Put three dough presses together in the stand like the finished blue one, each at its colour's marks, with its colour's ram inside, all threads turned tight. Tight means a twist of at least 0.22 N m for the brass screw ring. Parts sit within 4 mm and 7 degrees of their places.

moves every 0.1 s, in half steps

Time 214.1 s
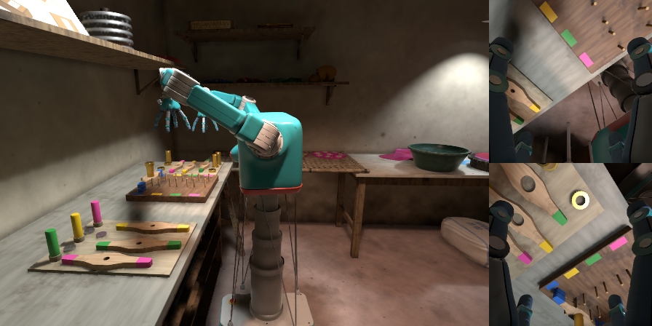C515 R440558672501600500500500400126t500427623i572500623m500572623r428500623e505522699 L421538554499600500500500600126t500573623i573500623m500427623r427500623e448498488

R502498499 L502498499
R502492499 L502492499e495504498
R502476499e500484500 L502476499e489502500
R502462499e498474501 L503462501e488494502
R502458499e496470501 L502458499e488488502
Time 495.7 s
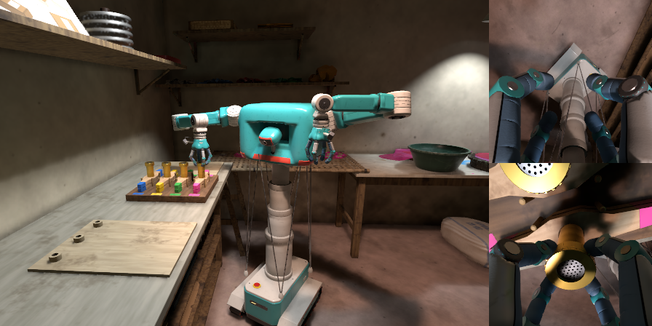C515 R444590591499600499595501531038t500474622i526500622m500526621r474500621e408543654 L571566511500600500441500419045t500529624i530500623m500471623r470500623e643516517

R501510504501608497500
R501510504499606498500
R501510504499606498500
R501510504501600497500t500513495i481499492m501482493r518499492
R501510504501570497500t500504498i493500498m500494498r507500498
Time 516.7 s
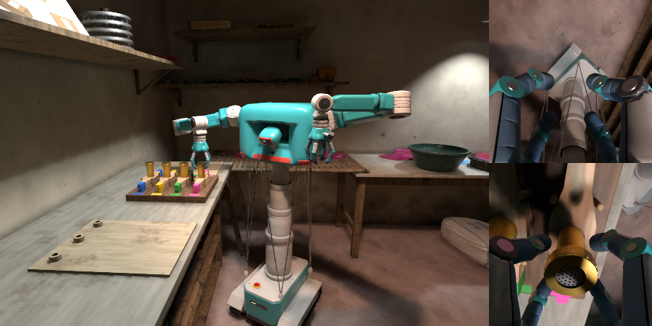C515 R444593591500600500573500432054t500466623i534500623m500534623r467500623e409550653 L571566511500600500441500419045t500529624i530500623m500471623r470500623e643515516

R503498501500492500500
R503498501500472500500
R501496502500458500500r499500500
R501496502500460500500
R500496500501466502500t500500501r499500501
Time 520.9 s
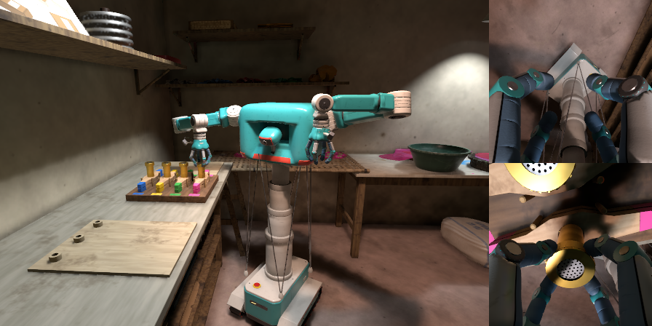C515 R444590591500600499592501540038t500474622i526500622m500526622r474500622e409547653 L571566511500600500441500419045t500529624i530500623m500471623r470500623e643515516

hold
R500512500502504499500
hold
hold
R501516502499506498500
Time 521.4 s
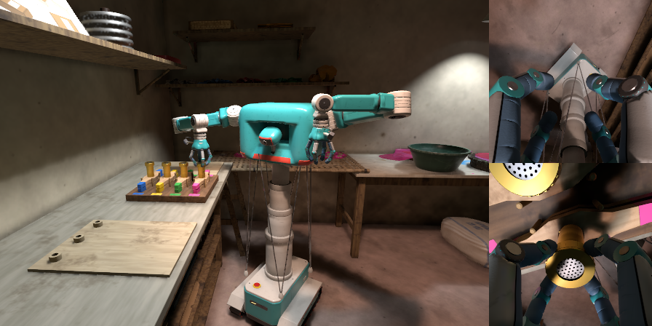C515 R444590591499600500594501534038t500474622i526500622m500526622r474500622e409547653 L571566511500600500441500419045t500529624i530500623m500471623r470500623e643515516

R501522502499510498500
R501524504502516499500
R501528504502524499500
R501528504501536497500
R499526504501548497500
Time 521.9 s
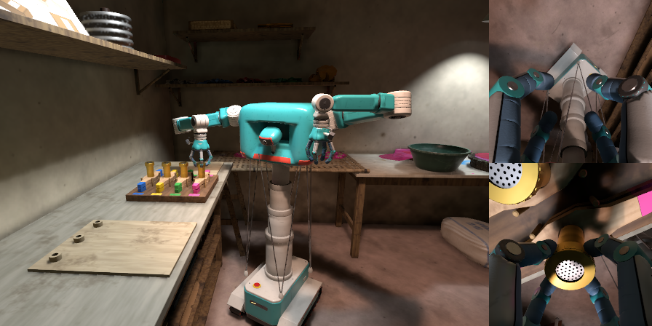C515 R444591591499600498599501515038t500474623i525500622m500526622r474500622e409548654 L571566511500600500441500419045t500529624i530500623m500471623r470500623e643515516

R499526504503544497500e503510501
R497498499500482500500
hold
Rt500520491i473500486r527500487
R503502501
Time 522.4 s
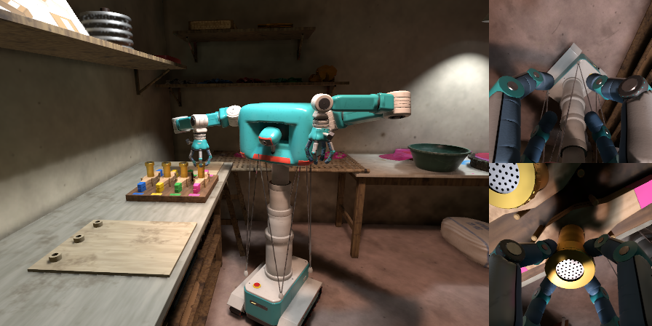C515 R444590591499600498599501514038t500474623i525500622m500526622r474500622e409547654 L571566511500600500441500419045t500529624i530500623m500471623r470500623e643516516

hold
Rt500511496i484500494m500484494r516500494
Rt500501500i498500500m500498500r502500500
Rt500499500i501500500m500501500r499500500
Rt500498500i502500500m500502500r498500500
Rt500497500i503500500m500503500r497500500
R501500502t500495500i505500500m500505500r495500500
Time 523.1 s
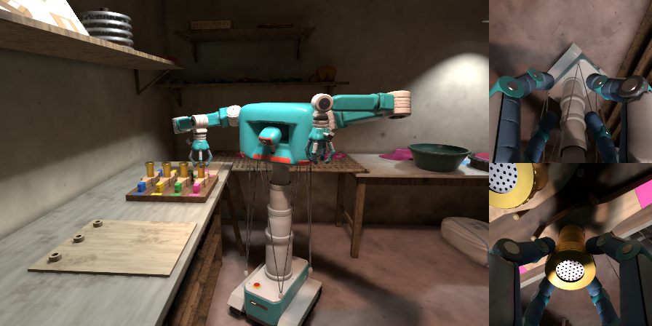C515 R444591591499600498599501514044t500471623i529500623m500529623r471500623e409547654 L571566511500600500441500419045t500529624i530500623m500471623r470500623e643515517

Ri505500500m500505500
hold
hold
hold
R501486502
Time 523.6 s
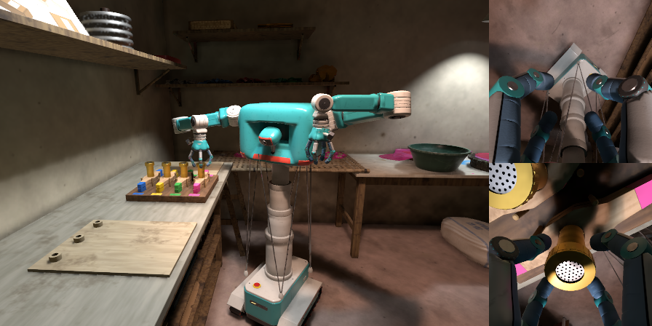C515 R444591591499600498599501514053t500467623i534500623m500533623r467500623e409547654 L571566511500600500441500419045t500529624i530500623m500471623r470500623e643515517

R499464504502500499500
R493444511504500499500t500492500i507500500m500508500r492500500
R483428525t500484500i516500500m500516500r484500500e494448525
R472424542502500499500t500483500i517500500m500517500r483500500e496422550 Le500500500
R468428554m500512500r488500500e501424570
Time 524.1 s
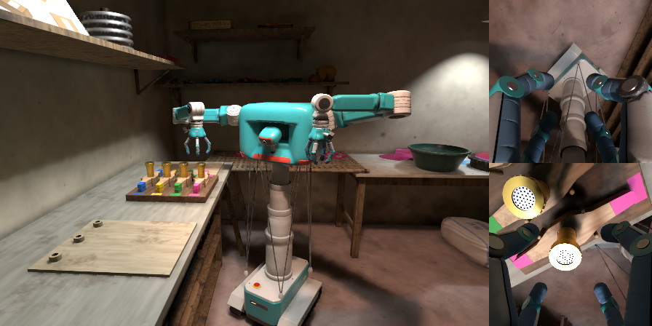C515 R439574598500600500599500514083t500451623i548500623m500548623r452500623e408535659 L571566511500600500441501419045t500529624i530500623m500471623r470500623e643515516

R468438554
R474452541
R484468527
R493484511
hold
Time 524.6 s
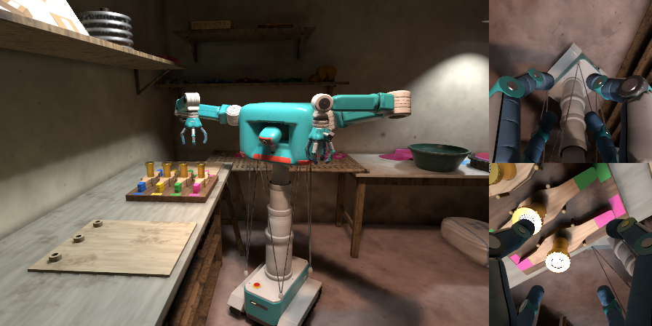C515 R434565605500600500599500514090t500448623i552500623m500552623r449500623e410525672 L571566511500600500441500419045t500529624i530500623m500471623r470500623e643515516

hold
hold
hold
hold
hold
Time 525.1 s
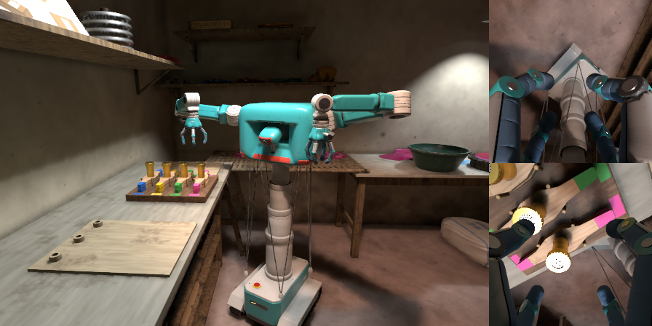C515 R434565605500600500599500514090t500448623i552500623m500552623r449500623e409526671 L571566511500600500441500419045t500529624i530500623m500471623r470500623e643515517

hold
R501498502
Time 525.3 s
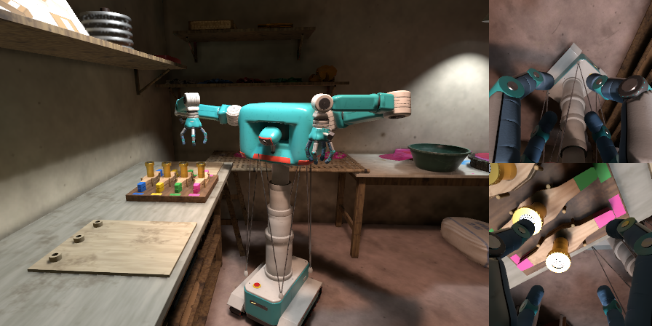C515 R434565605500600500599500514090t500448623i552500623m500552623r449500623e409526671 L571566511500600500441500419045t500529624i530500623m500471623r470500623e643515517

done
